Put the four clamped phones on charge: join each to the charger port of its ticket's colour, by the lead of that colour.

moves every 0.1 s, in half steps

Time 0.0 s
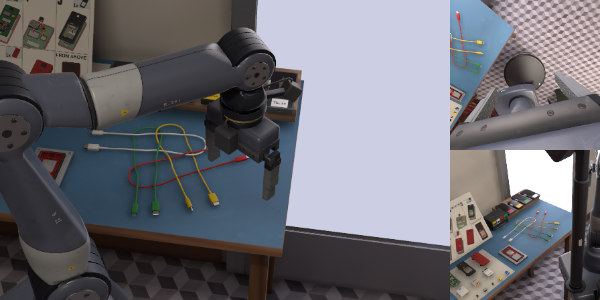C544 R509715461501600500570499429110e432649427

hold
B504502500
B513507500
B521510500
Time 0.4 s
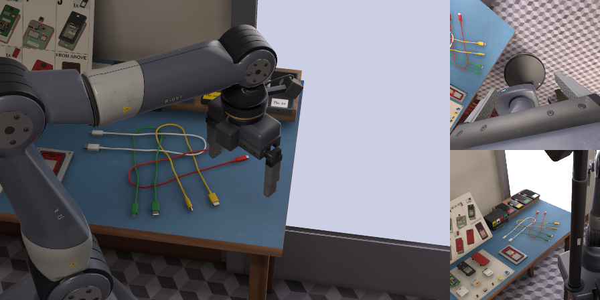C544 R509715463501600500570500429110e433649429

B520510500
hold
hold
R498498492
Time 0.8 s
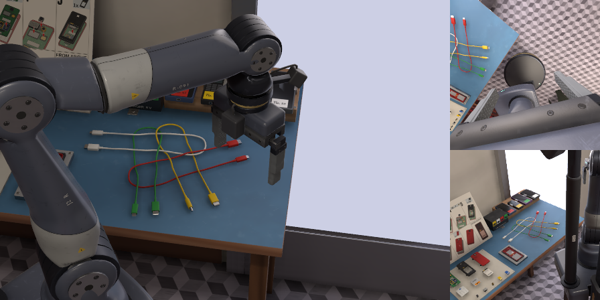C544 R511715469501600500570499429110e435649435

hold
hold
hold
hold
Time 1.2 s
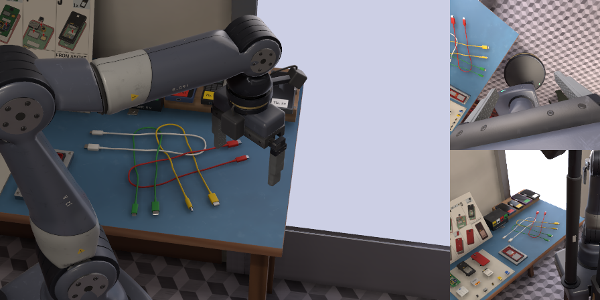C544 R511715469501600500570499429110e435649435

R487510513500490500460
R472522530500478500460
R454534549500464500460
R440544564500452500460
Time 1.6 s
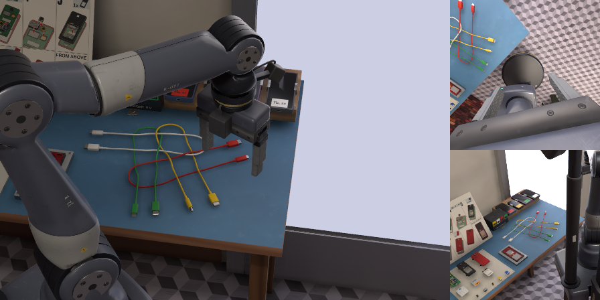C544 R506719475501600500581499441089e434649433

R434550570500446500460
R433552572502444501460
R433552572502446501460
R432552573502446501467
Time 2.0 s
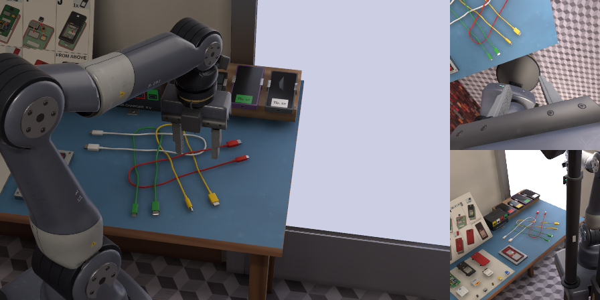C544 R489732493501600500599499484049e437649431

R433550572502446501500
R433552572501444503500
R431552575501444503500
R432552573502446501500
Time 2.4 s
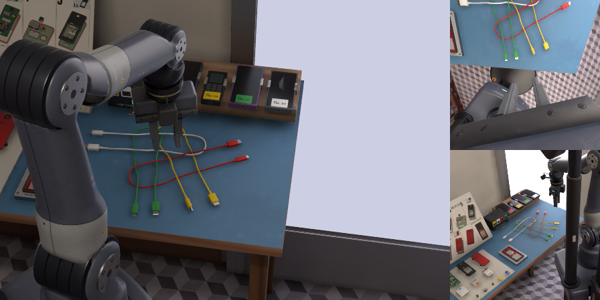C544 R474744510500600500597500526029e443649439

R433552572502446501500
R433552572502444501500
R431552575502444501500
R432550573502446501500
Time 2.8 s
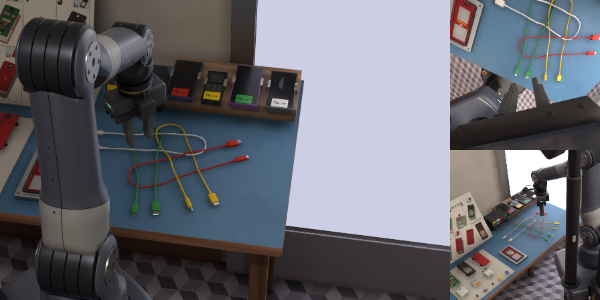C544 R461754524501600500581500558029e446650454

R431554575501444503500
R434552574501444503500
R434552574502444501500
R432554573502442501500
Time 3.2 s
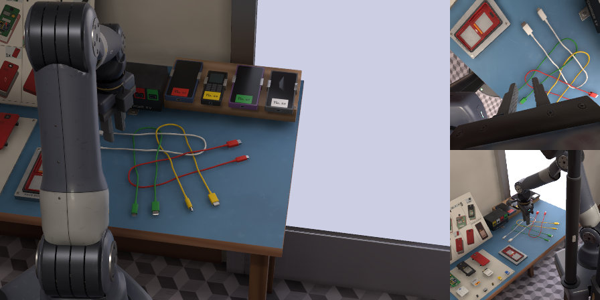C544 R444767542500600500545500589029e444656473

R434556570502436501500
R439558566502436501500
R448566559502460501500
R455574550502486501500
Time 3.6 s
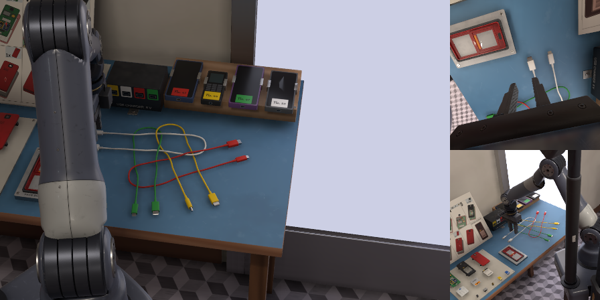C544 R433778555500600500511500599029e438665491

R469564535
R483546520
R494522506
hold
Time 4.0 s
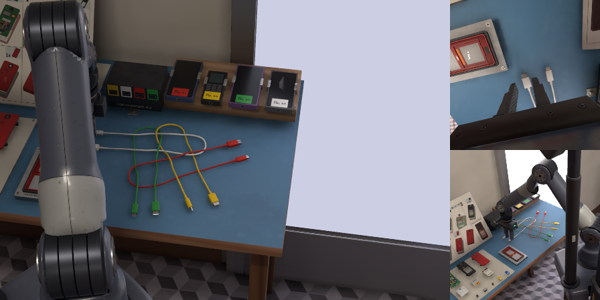C544 R428789560500600500510500599029e436672499

R501500498500500500500
hold
hold
R507510500
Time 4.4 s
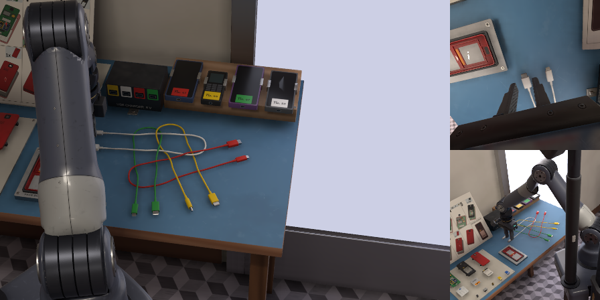C544 R428790560500600500510500599029e436673499

R513524501
R511530502
R504526500
R501514498
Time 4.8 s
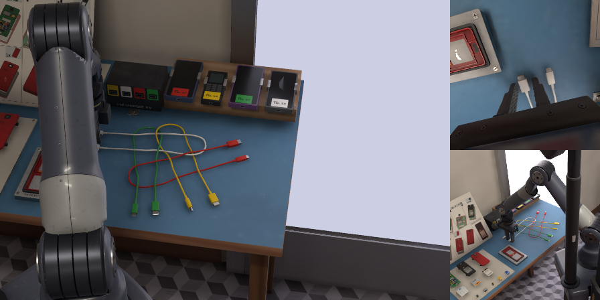C544 R430795561500600500510500599029e436676503

hold
R502504497500498500471
hold
hold
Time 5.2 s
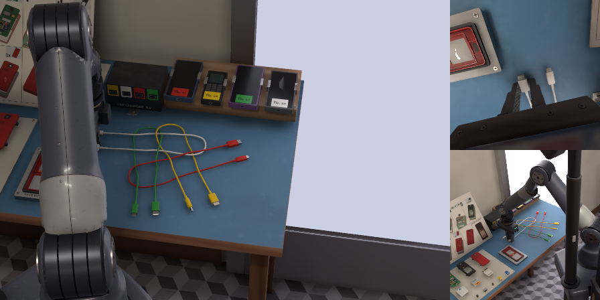C544 R430795561500600500509500600020e436675503

hold
hold
hold
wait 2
R503484502500508500500
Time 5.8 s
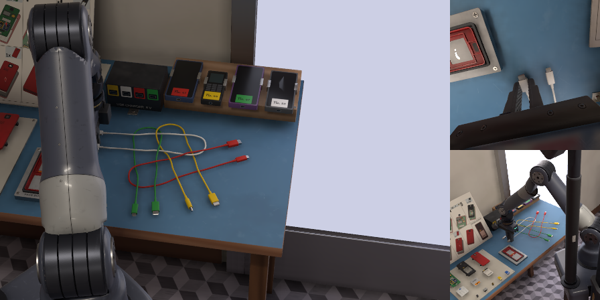C544 R430795561500600500509500600015e436675503

R510460511500518500500
R518430528500530500500
R526418539500544500500
R527436537500570500500
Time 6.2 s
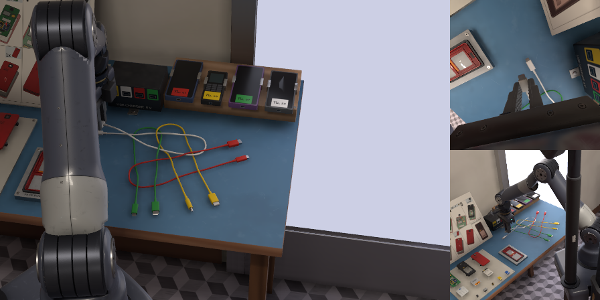C544 R434781568500600500538500593015e438672499

R522464532500592500500
R521482531500604500500
R521492534500604500500
R524498533500606500500
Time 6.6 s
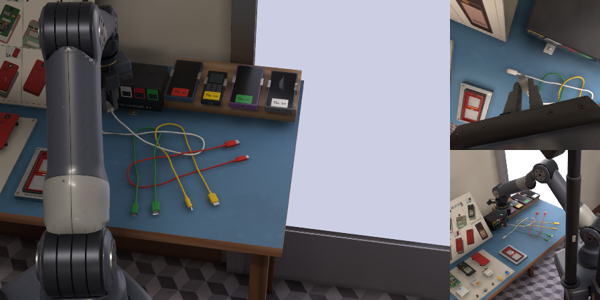C544 R439777575500600500592500539015e441675502

R521504531500602500500
R518512532500582500500
R518520536503558499500
R515530533503532499500
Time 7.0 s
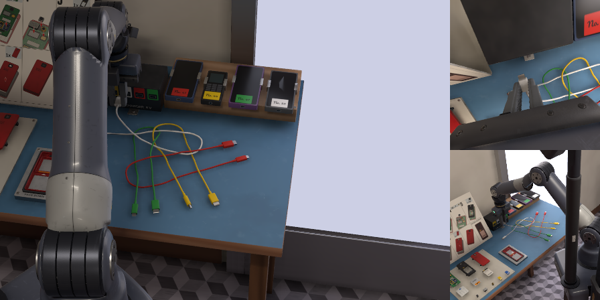C544 R443781583500600501599500485015e443681508

R509532524
R504520512
hold
hold
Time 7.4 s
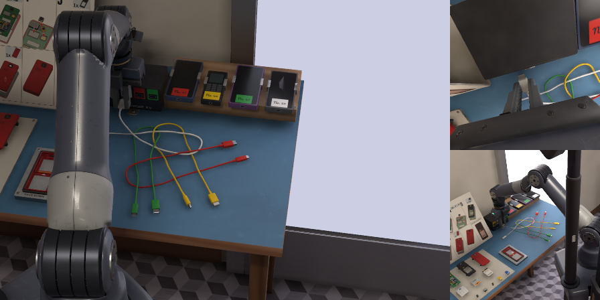C544 R444785586500600501599500484015e444685511

R499498497500500500500
R500498500
R501496505
R505496510
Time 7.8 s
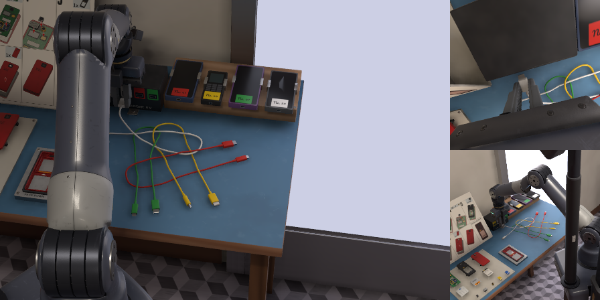C544 R444784586500600501599500483015e444685512

R504498512
R503498511
R503498511
R503498511
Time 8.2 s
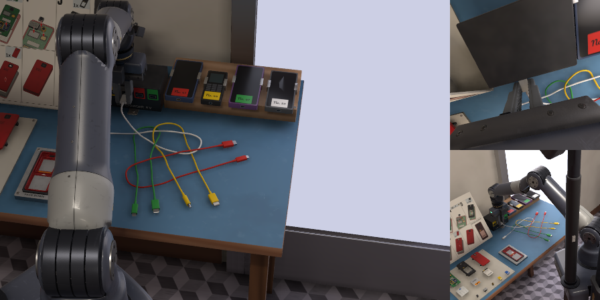C544 R445784590500600500599500484015e444688513

R503500511
R502500515
R505500519
R505500522
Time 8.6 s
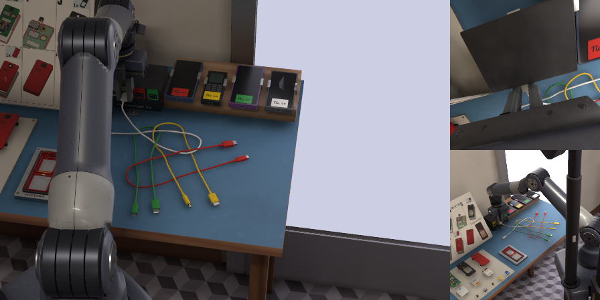C544 R446784592500600499599500483015e444691515

hold
hold
R502500504
R500500496
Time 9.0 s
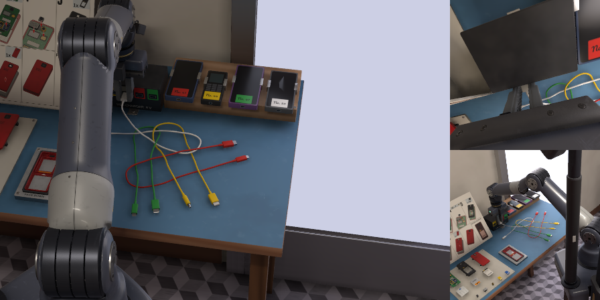C544 R446784592500600500599500483015e444691515

R501500494
hold
hold
R501500494500500500510
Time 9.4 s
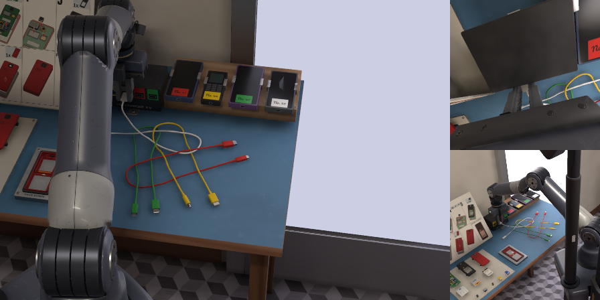C544 R446784592500600501599500483015e444689514

R501500494500500500507
hold
hold
R499486495
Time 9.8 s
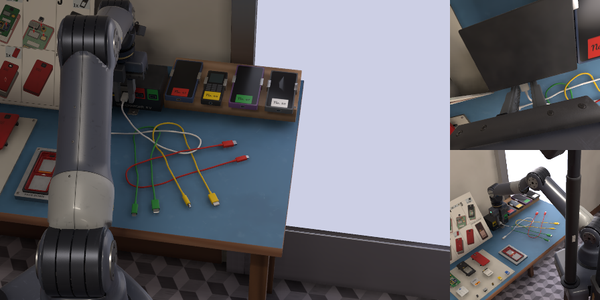C544 R446784591500600501599500483022e444689514

R496468488
R488460481500482500505
R482470475500448500500
R480482471500420500500
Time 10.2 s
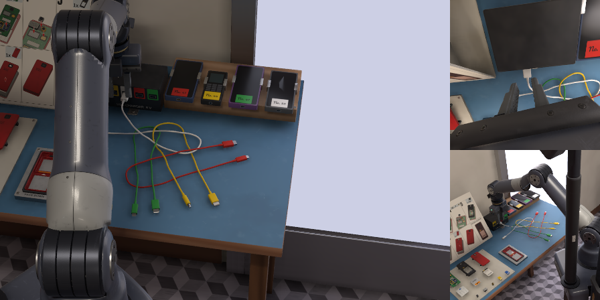C544 R443778587500600501600500509027e443684510

R478490470499404502500
R477494472499396502500
R478498470500396500500
R478502470501396498500
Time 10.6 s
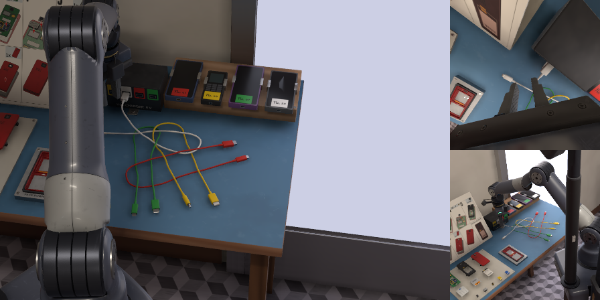C544 R438777581500600500565500576027e441679507

R481506474500398500500
R479516473500412500500
R473534467500434500500
R475546468500462500500
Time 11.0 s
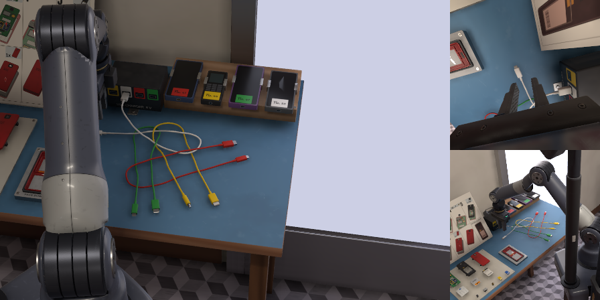C544 R432783575500600500511500599027e438677505

R484548476500484500500
R492534486
R497514493
hold
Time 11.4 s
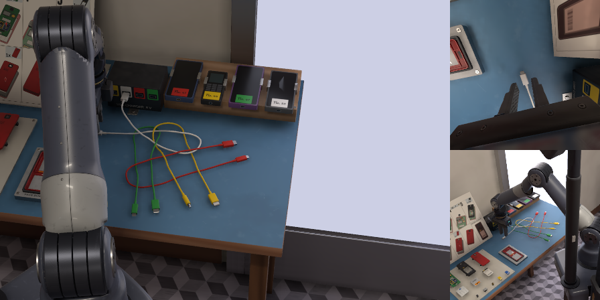C544 R431789573500600500508500600027e437679506

R501498498
hold
hold
hold
R502496497
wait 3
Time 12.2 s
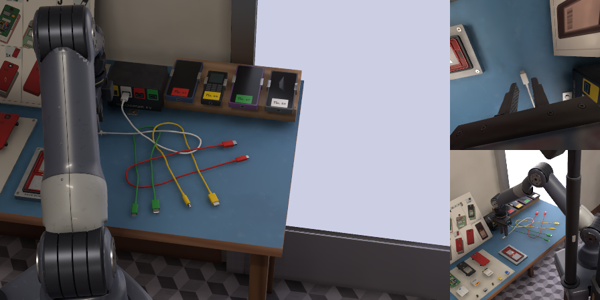C544 R431789573500600500508500600027e437679506

R499512497500500500497
R499526497
R499530497
R498524499
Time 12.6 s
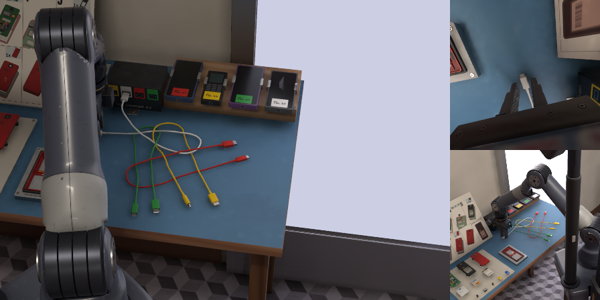C544 R431794573500600500508500600024e437681508

R499514497
hold
hold
R501502498500500500476
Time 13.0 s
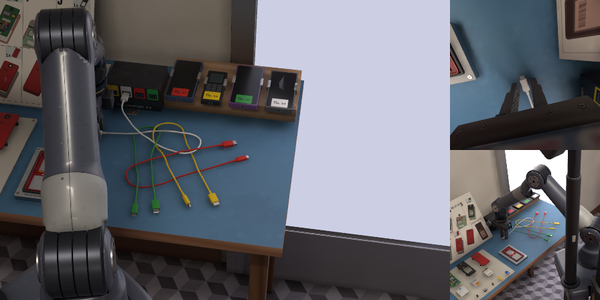C544 R430795573500600500508500600024e436682508

hold
hold
hold
hold
hold
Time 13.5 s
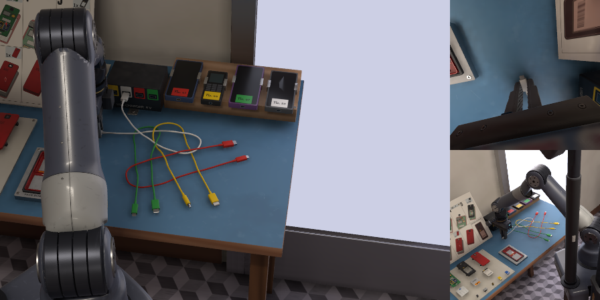C544 R431795573500600500508500600011e436682508

R510482495500506500500
R522462495499516502500
R543436495500524500500
R563424496500532500500
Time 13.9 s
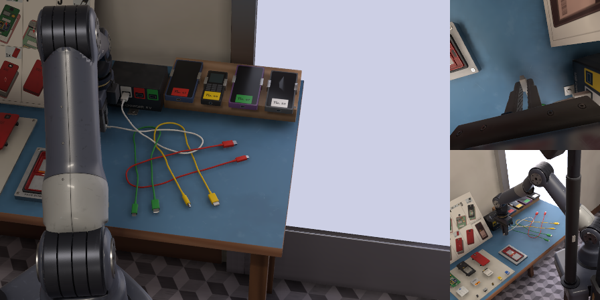C544 R436788573500600500518500598011e439678505

R582434496500542500500
R595454497498550499500
R605474496498554499500
R609490494500554500500
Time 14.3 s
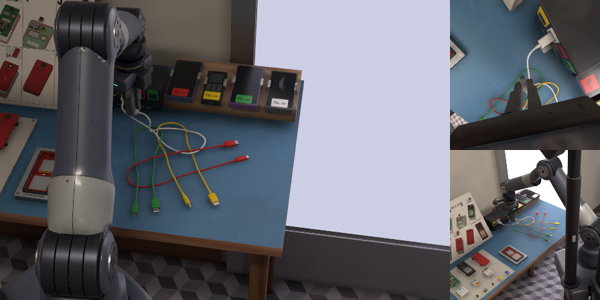C544 R453777572500600500548500588011e449673501

R611498495500550500500
R608498495500548500500
R609498494501548498500
R609498494501548498500
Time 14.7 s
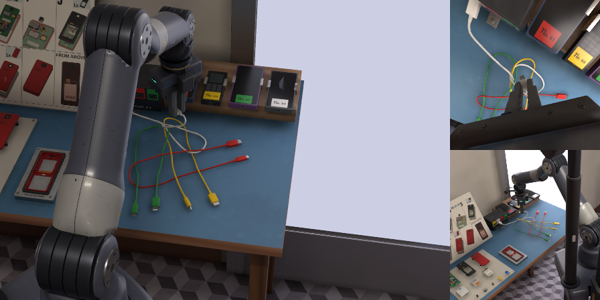C544 R480777571499600500581501559011e461675500

R611500495501548498500
R611500495501548498500
R609498494500548500500
R611498495500548500500
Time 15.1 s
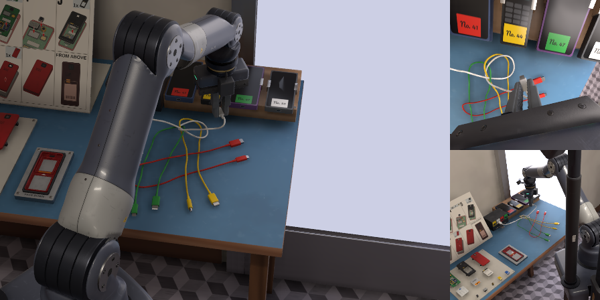C544 R505777570499600501597501525011e473680501

R611500495501550498500
R604502495501550498500
R591510501500542500500
R570522508500528500500
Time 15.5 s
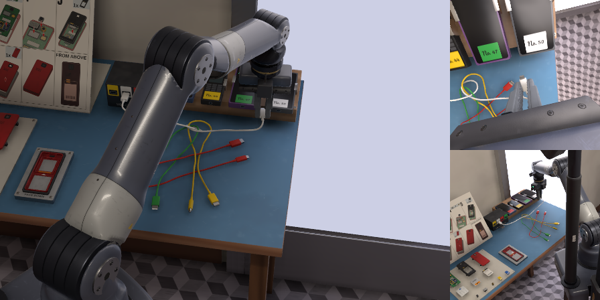C544 R525777569500600501600501493011e485690502

R541530513501514498500
R519532514
R504520509
R499506502
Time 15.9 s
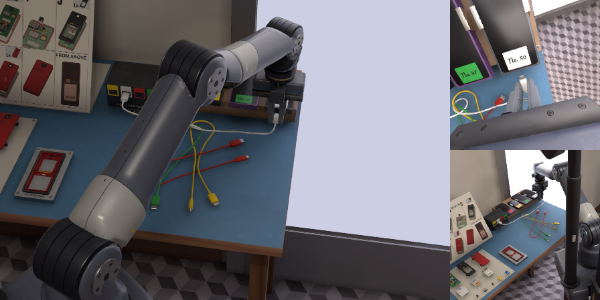C544 R533784572500600501599500483011e488698506

hold
hold
hold
hold
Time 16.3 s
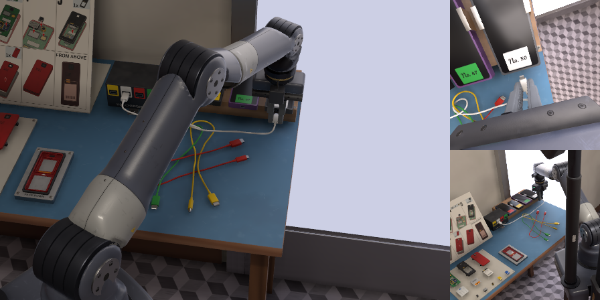C544 R533784572500600501599500483011e488698506

hold
R503498502
R509498505
R508498507
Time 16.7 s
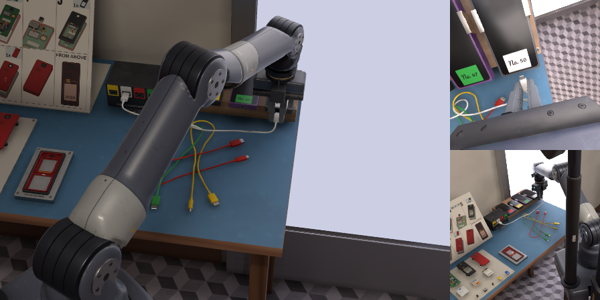C544 R534784573500600501599500483011e489699506

R505498508
R502498508
R501498510
R501498510
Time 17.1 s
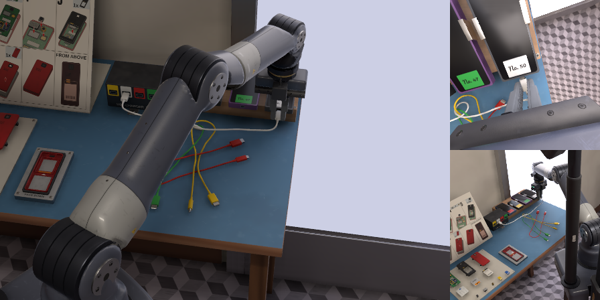C544 R535784575500600501599500483011e489702507

R501498514
R503500518
R504500521
R505500519
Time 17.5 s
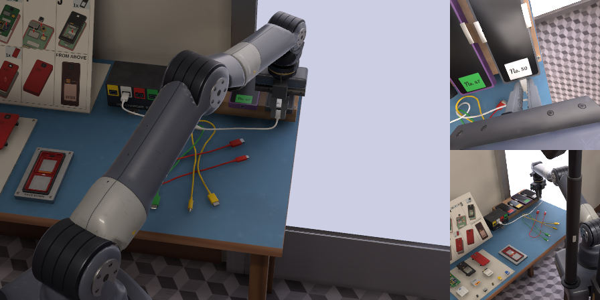C544 R535784576499600499599501483011e490706509

hold
hold
R502500504
R500500496
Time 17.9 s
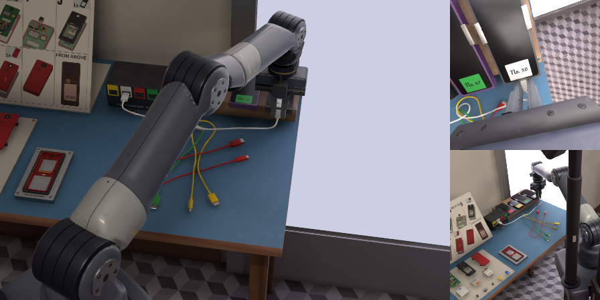C544 R535784577499600500599500483011e490705509

R500500493
hold
hold
R499498495500500500510
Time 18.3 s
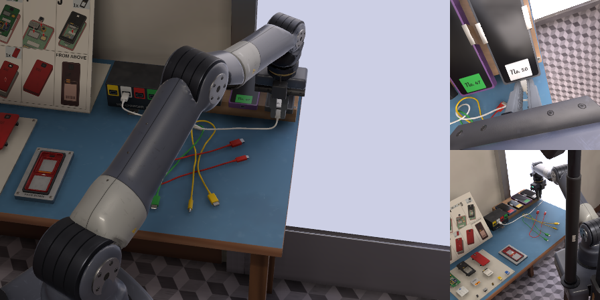C544 R535784577500600502599500484011e489703508

R499498495498500499507
hold
hold
R500496496
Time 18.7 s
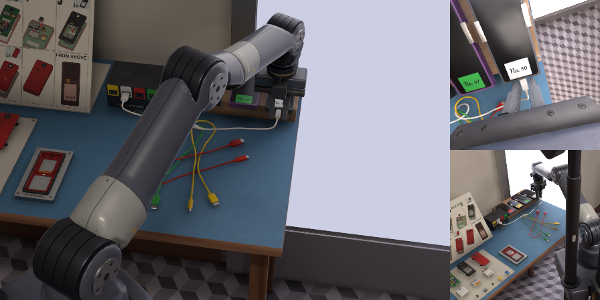C544 R535784576501600501599500483018e489702508

R496480491
R492462483502506501505
R481462470502530501500
R471476459500556500500
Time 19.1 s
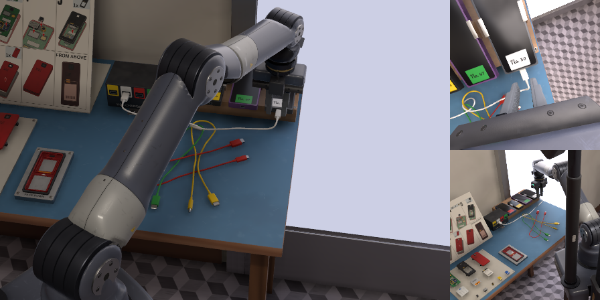C544 R533779572500600502596500474023e487695504

R460488450497580501500
R454496441497596501500
R450500437500600500500
R448502436500602500500
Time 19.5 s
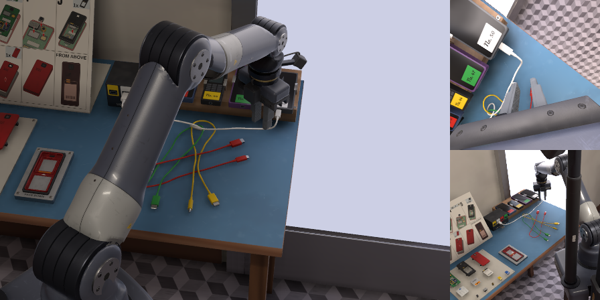C544 R523778561501600501559500419023e481681497

R445502436499602502500
R447502437499602502500
R446500435500604500500
R446500435500602500500
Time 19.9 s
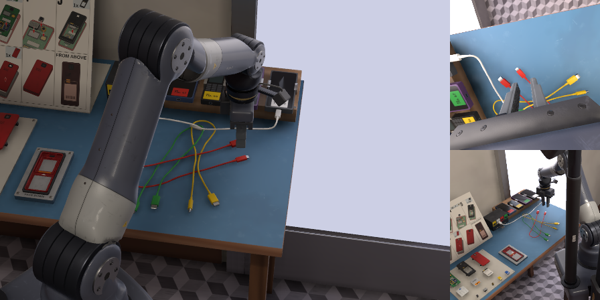C544 R513778549501600500495500400023e474671489

R445502436499602502500
R449502438499602502500
R452502440500604500500
R455502447500602500500
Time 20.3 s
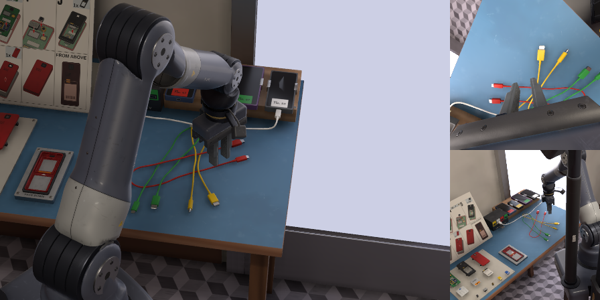C544 R500779534501600500420501440023e468663481

R463504457499602502500
R470508461499596502500
R462520451500566500500
R451532442500532500500
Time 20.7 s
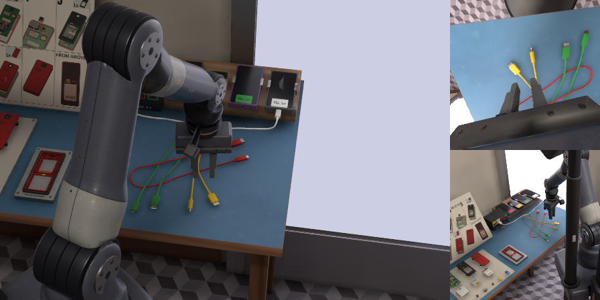C544 R491782524500600500400500501023e464659476

R461538453500512500500
R479534473
R491520488
R497506493
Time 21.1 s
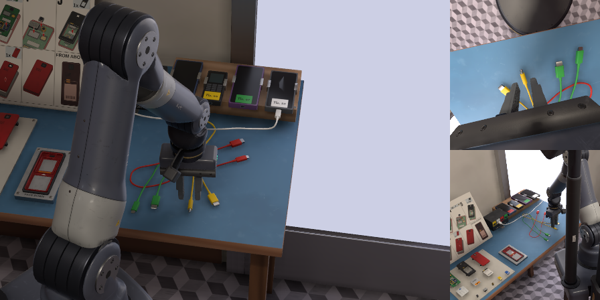C544 R486789518500600500400500507023e463660476

hold
hold
R503512499
R503526499
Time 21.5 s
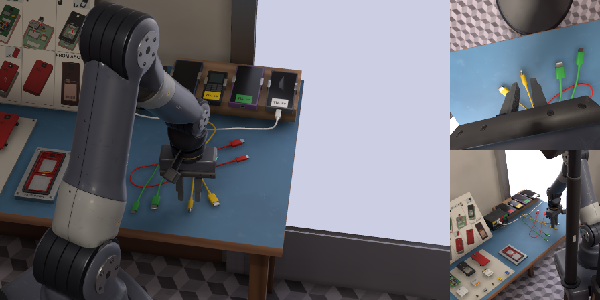C544 R485790517500600500400500507023e464660477

R503530499500502500500
R503526499
R502516497
hold
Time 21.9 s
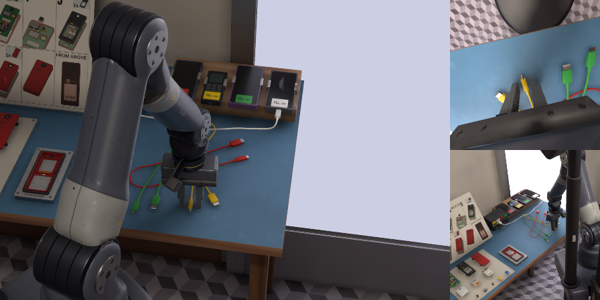C544 R486795518500600500400500508023e466663481

hold
R499502497500500500477
hold
hold
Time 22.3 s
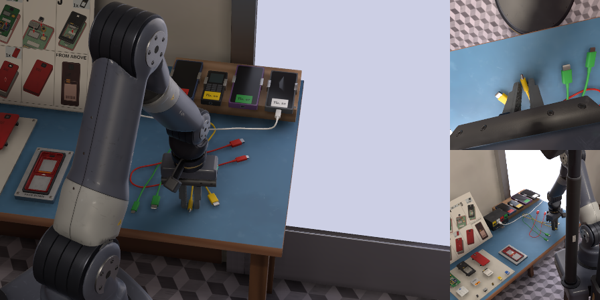C544 R486795518500600501400500508011e466663481

hold
hold
hold
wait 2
R500482507499488502500
